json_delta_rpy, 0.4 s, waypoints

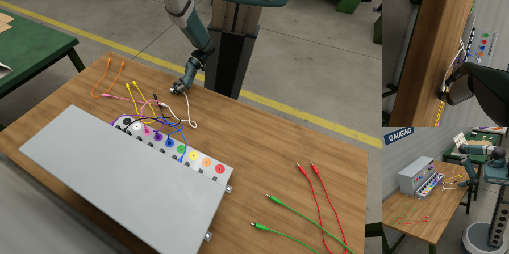R 380 -163 831, 35 -75 -56, 91 42 0, 2, tips 15 35 124, 16 60 126, 7 44 71. Camera 929 135 1447, -51 -20 -83, -35 94 -1

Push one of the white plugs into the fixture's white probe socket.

{"arm": {"position": {"x": 5.6, "y": -2.1, "z": 19.0}, "rotation": {"roll": -0.1, "pitch": 0.3, "yaw": 0.0}, "grip": 0.00, "thumb": {"thumb_x": 1.3, "thumb_y": 10.0, "thumb_z": -3.1}, "index": {"index_x": 2.6, "index_y": -13.7, "index_z": -4.1}, "middle": {"middle_x": 0.0, "middle_y": 0.1, "middle_z": -4.6}}}
